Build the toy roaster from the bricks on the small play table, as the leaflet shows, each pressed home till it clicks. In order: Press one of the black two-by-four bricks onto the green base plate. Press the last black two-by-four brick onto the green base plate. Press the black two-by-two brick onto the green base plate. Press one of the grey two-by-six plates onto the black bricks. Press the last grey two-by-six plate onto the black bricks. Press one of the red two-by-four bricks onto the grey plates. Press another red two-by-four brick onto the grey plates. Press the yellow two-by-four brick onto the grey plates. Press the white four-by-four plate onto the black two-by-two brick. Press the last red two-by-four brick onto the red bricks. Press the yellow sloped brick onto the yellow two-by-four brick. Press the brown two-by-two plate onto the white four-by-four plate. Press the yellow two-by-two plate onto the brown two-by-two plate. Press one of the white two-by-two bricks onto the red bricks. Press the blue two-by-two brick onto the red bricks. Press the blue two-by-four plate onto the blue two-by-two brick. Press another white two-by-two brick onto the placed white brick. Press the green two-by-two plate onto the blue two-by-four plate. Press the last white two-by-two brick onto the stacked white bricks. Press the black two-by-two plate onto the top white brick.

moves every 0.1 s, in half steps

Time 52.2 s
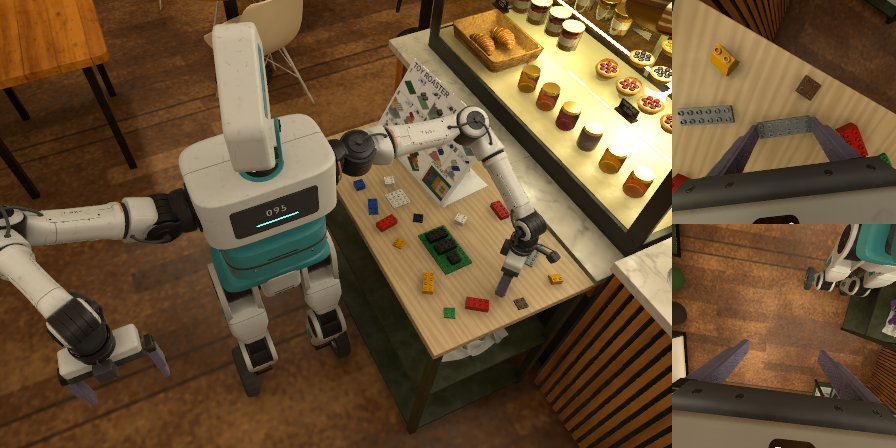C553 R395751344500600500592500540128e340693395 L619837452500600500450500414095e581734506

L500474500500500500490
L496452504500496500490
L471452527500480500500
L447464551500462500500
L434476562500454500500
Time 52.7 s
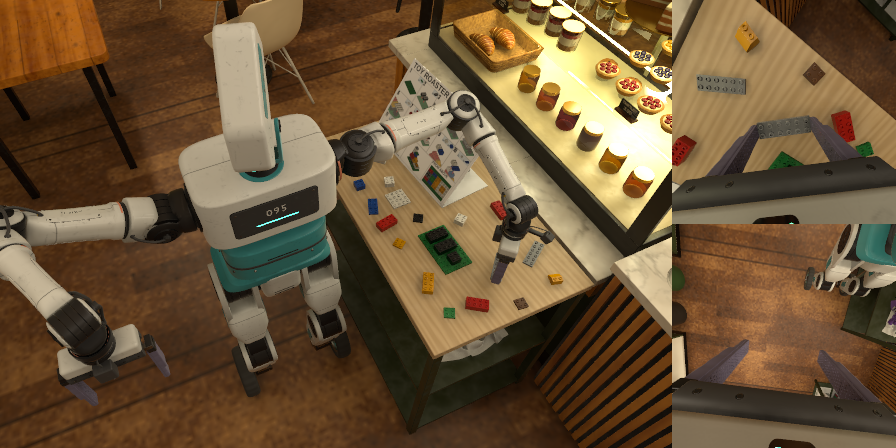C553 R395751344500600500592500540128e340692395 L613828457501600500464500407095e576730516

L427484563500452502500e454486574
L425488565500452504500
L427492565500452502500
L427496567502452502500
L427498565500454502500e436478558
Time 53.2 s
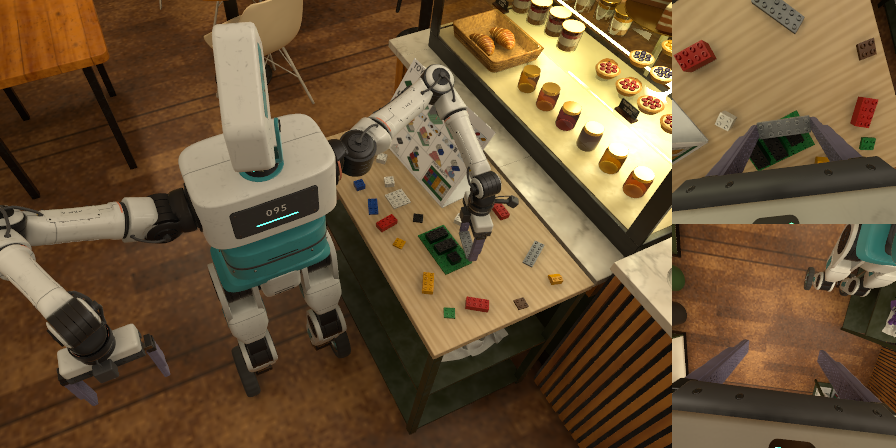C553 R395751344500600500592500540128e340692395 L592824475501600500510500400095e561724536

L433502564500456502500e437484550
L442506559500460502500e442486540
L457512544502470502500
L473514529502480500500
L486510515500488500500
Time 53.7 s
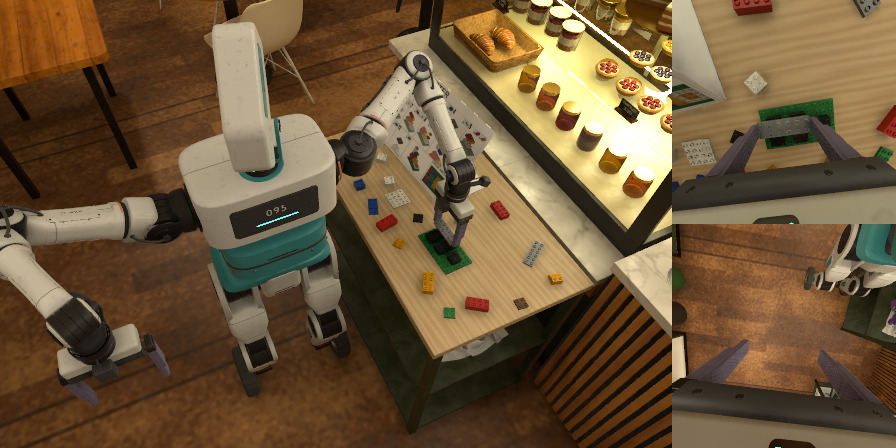C553 R395751344500600500592500540128e340692395 L578827490501600500542500409095e548720546

hold
hold
hold
L500506500
L500510502502502502500
L502512500
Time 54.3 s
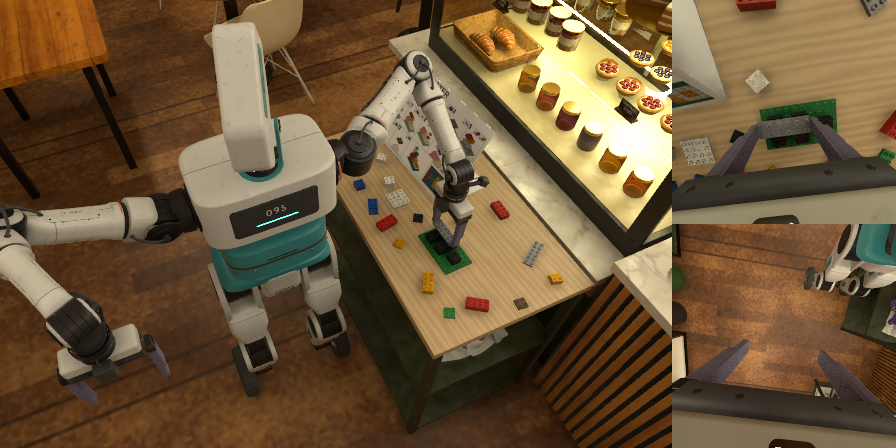C553 R395751344500600500592500540128e340693395 L578828490500600500543500410095e548720546

L502510500500500500500
L500506500
hold
L500504500
L500508500
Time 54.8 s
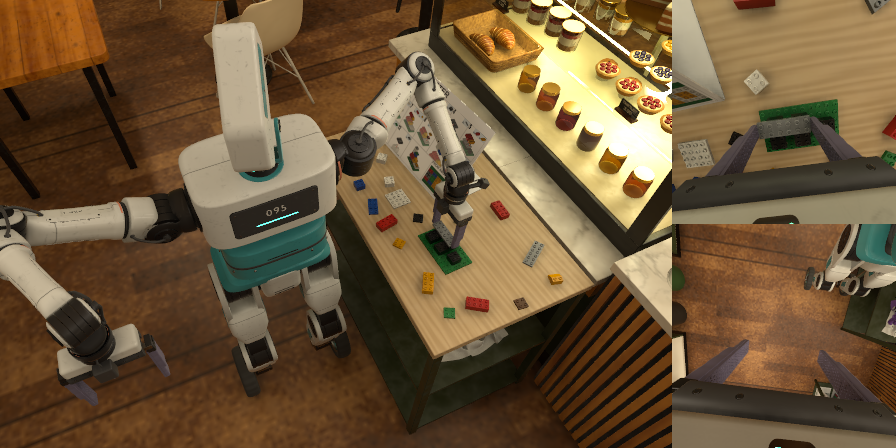C553 R395751344500600500592500540128e340693395 L578830490500600500543500410095e549721545

L500514500
L500520500
L500528500
L500532500
L500530500
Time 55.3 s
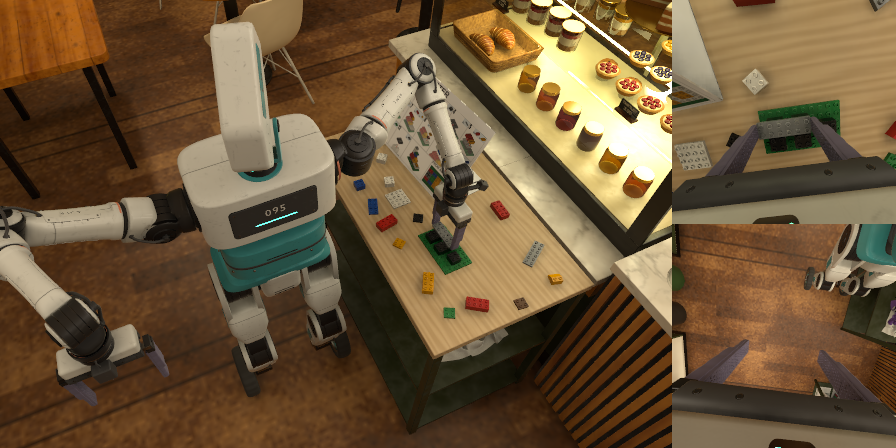C553 R394751344500600500592500540128e340693395 L578832490500600500543500410095e550721545

R502498500 L502502500
R502500500
hold
hold
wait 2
L500500500500500500513
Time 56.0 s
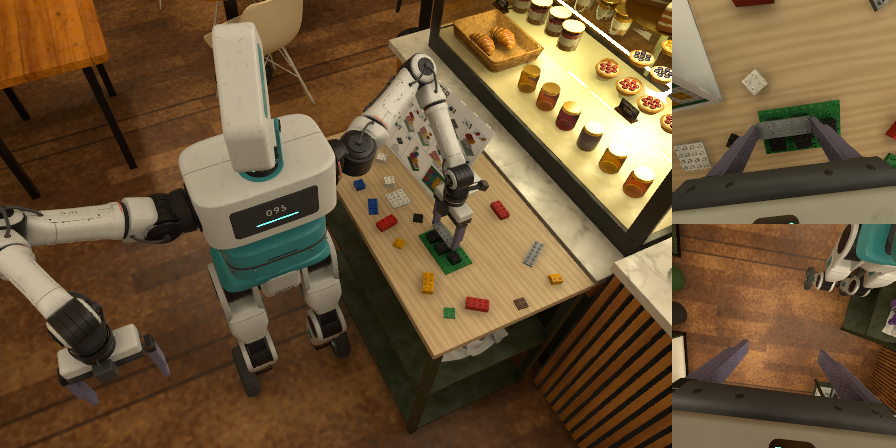C553 R395751344500600500592500540128e340693395 L578832490500600500543500410095e550721544

hold
hold
hold
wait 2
L500498500
L500484500
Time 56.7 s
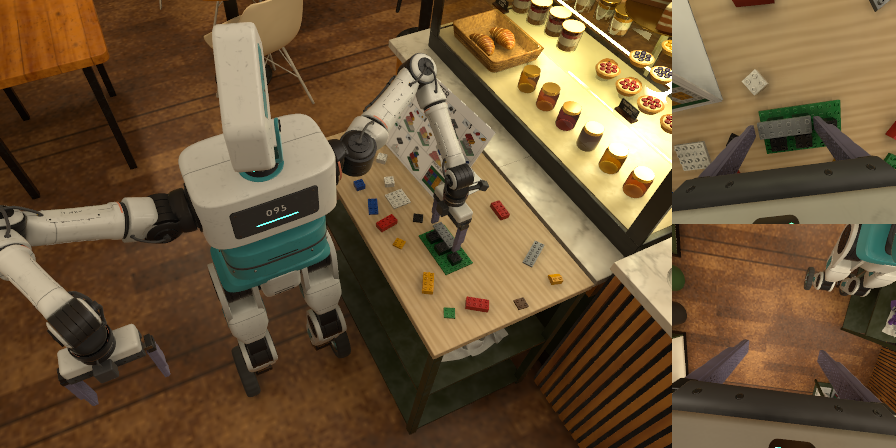C553 R395751344500600500592500540128e340693395 L578832490500600500543500410108e550721544

L506472499500502500508
L533474491498516500500
L564484486498532500500
L580494482500538500500e539516476
L582498480500538500500e543520470
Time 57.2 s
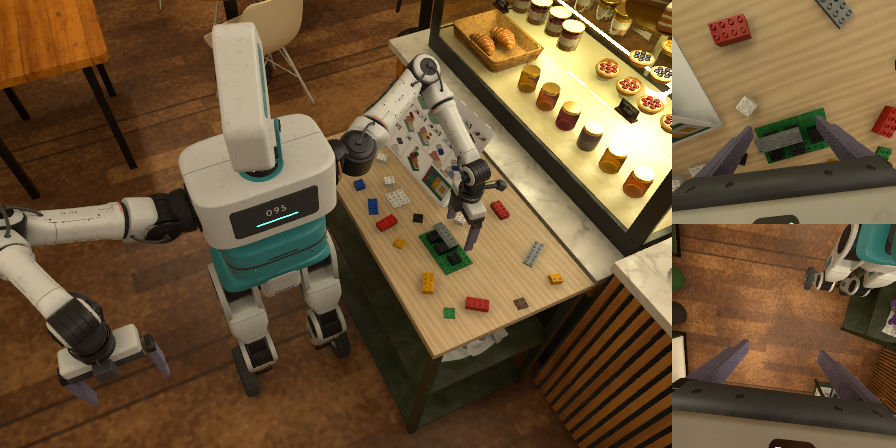C553 R395751344500600500592500540128e340693395 L590826487500600500524500403116e554721542

L582500480500536500500e546518464
L584500482500536500500e546518460
L584500482500538498500e540520464
L582500482500538498500
L582500482500538498500
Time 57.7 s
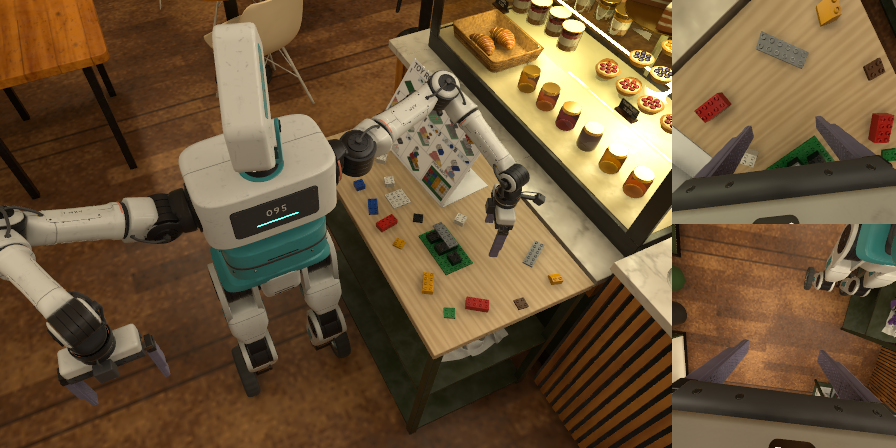C553 R395751344500600500592500540128e340693395 L613826482499600500488500401116e566727531

L584498482500538498500
L584498482500536498500
L582498482500536498500
L576498483500536498500
L570500485500532498500
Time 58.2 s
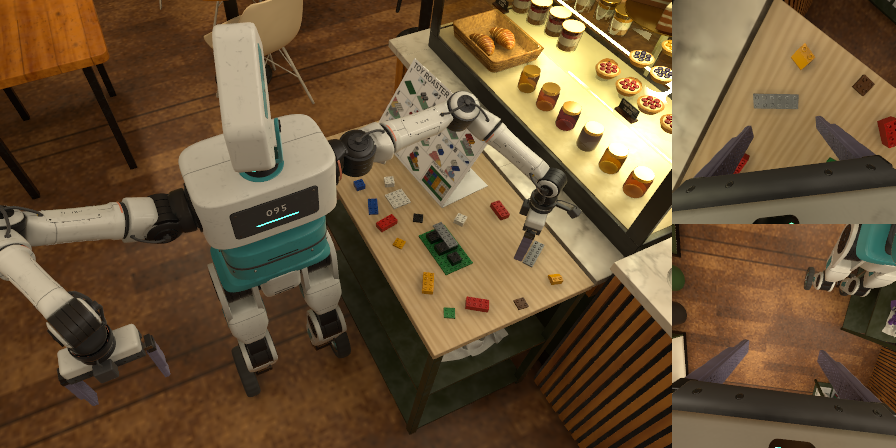C553 R395751344500600500592500540128e340693395 L634826477499600500457499410116e577731515

L553504489500524498500
L537508494500516498500
L518504498500510498500
hold
L502500500
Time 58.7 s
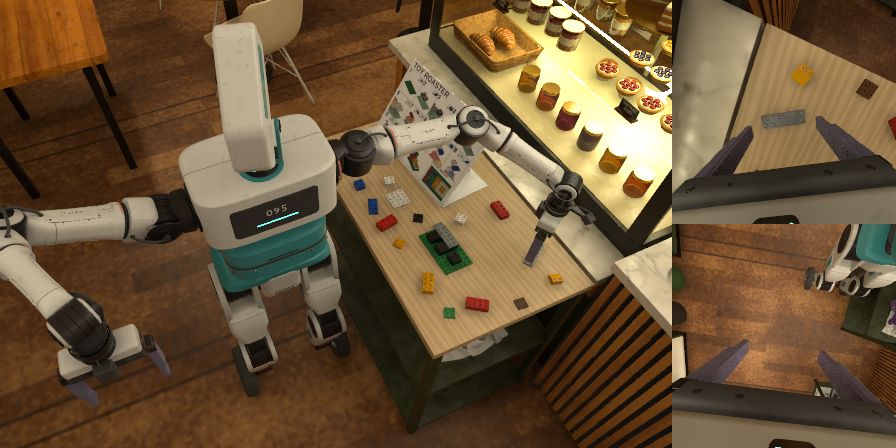C553 R395751344500600500592500540128e340693395 L644826475499600500442499419116e581733506

hold
hold
L500520502502498500500
L500540502502496498500
L500544500
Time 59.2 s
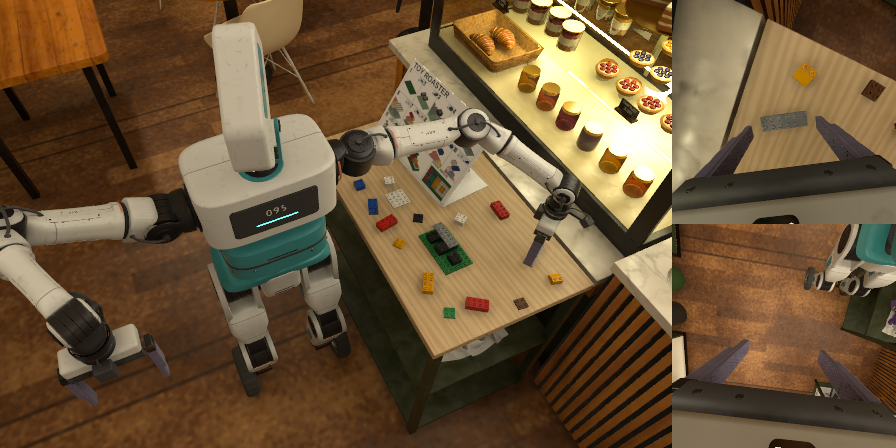C553 R395751344500600500592500540128e340693395 L645830475500600500443500418116e582734504

L500536500
L500526500
L500516500500500500460
L500506500500500500460
L500502500500500500460
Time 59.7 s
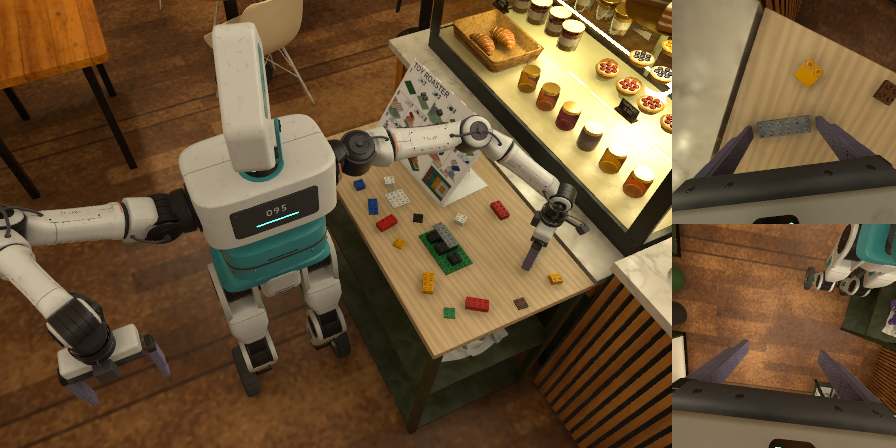C553 R395751344500600500592500540128e340693395 L645837475500600501443501418116e582736501

hold
hold
L500500500500500500460
L500496500500500500490
L500474500500500500490
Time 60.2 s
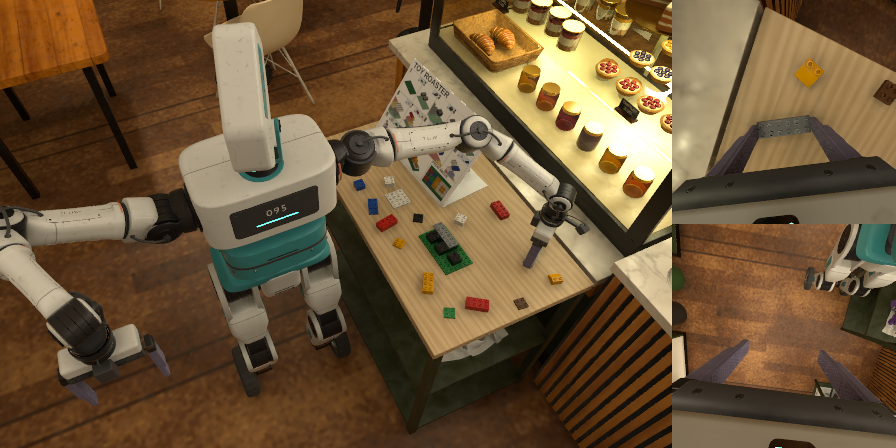C553 R395751344500600500592500540128e340693395 L645837475500600500443500418095e582736501

L496454502500504500490
L471456505500526500500
L445468509500548500500
L433478509500556502500
L427484511500558502500e467488565
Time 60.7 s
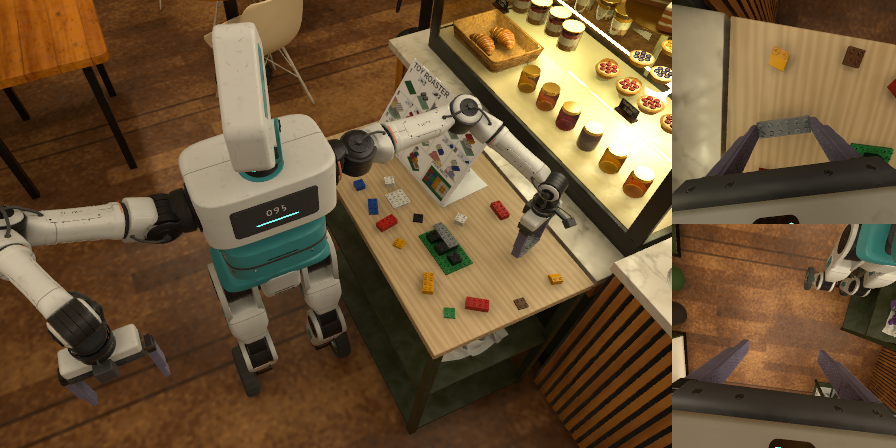C553 R395751344500600500592500540128e340693395 L635827477501600501421501439095e577730515

L427488511500558502500e466490561
L427490511500558502500e467490551
L427490511500558504500e465486547
L424492513500558504500e466488543
L427492511500556502500e466490539
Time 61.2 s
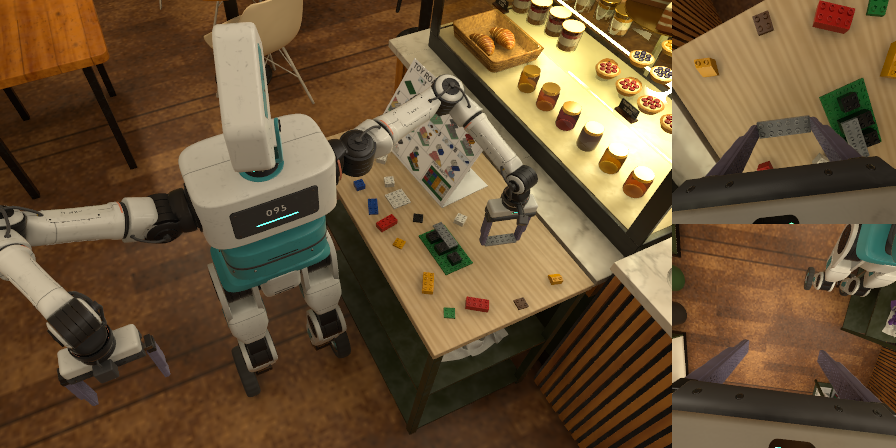C553 R395751344500600500592500540128e340693395 L614824480501600500400501491095e566727531

L427492511500556502500e466490535
L427494511500558502500e464488535
L427496511500558502500e465486531
L427498511500556502500e465484529
L427498511500556502500e468484523
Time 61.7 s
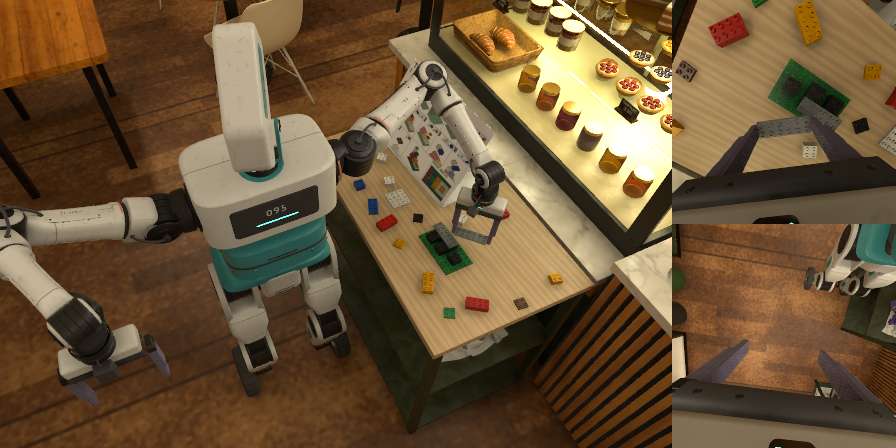C553 R395751344500600500592500540128e340693395 L594823483501600500411501546095e556723540

L427502511502558500500e468484523
L429504511502558500500e472484517
L433508511500554502500e475484514
L439512512500548502500e479484510
L455514508500536502500e487490507
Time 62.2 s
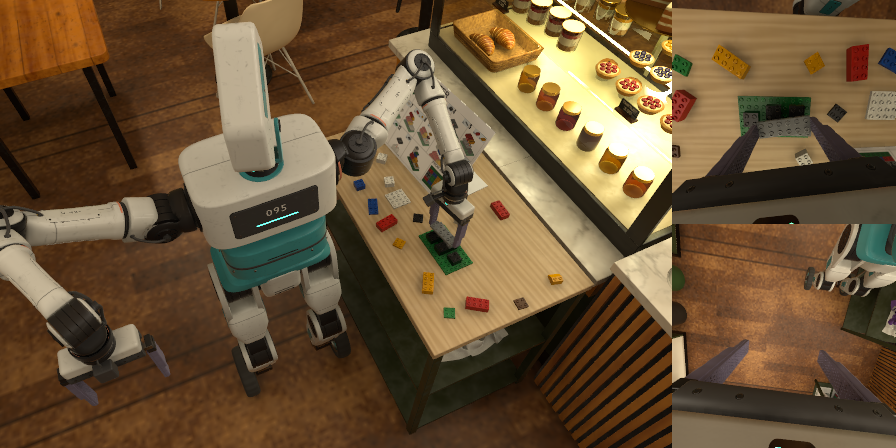C553 R395751344500600500592500540128e340692395 L576824486501600500443500582095e548719545

L474514503500524502500
L488510503500514500500
L496504500
hold
hold
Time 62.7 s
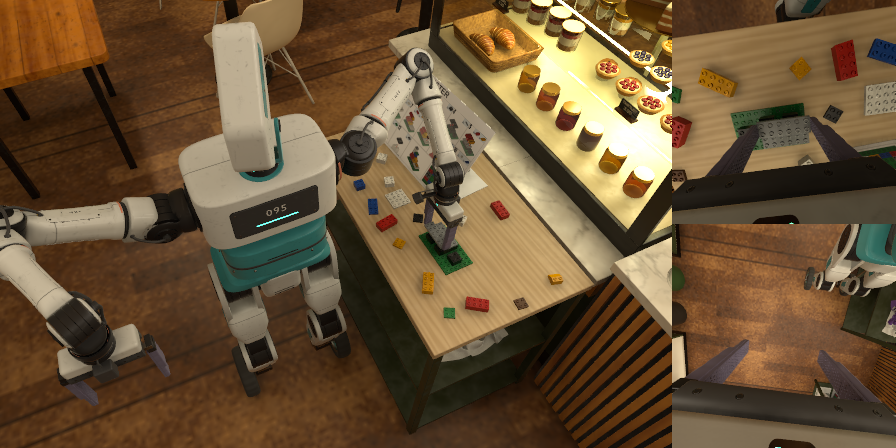C553 R395751344500600500592500540128e340693395 L571826486501600500458500591095e548718545

L500504498
L500510496500498502500
L500514498
L500514500
L502510500
